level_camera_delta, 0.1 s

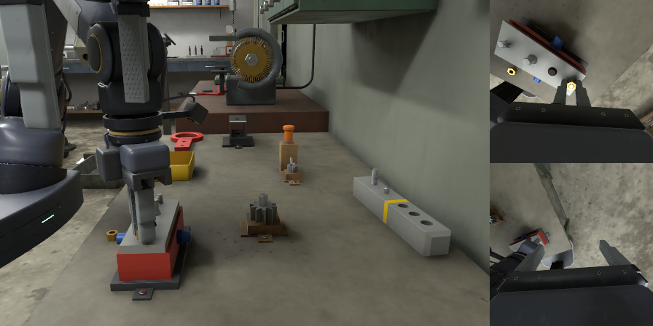R -114 40 315, 0 100 0, -26 0 -97, 110. L -135 233 488, 0 100 0, 53 0 -85, 16. Camera 313, 0 28 96, 100 1 0

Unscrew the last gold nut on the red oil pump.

R500500500500500500500 L499500500500438500484
